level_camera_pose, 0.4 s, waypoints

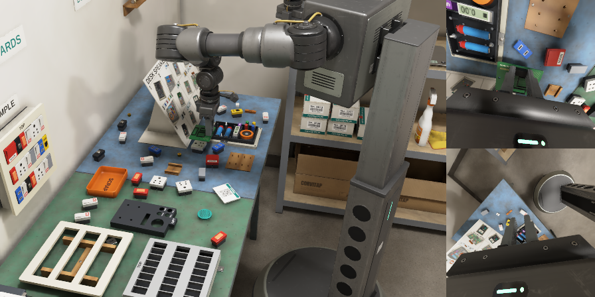R 263 720 1805, 0 100 0, 75 0 -66, 17. L -33 953 1512, 0 100 0, -22 0 -97, 23. Base. Camera 1045, 1 56 83, 100 -2 0
R566680701500600500575500434017 L492738628500600500478500403023 B500500500

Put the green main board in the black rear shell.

L508738649500600500478500402000
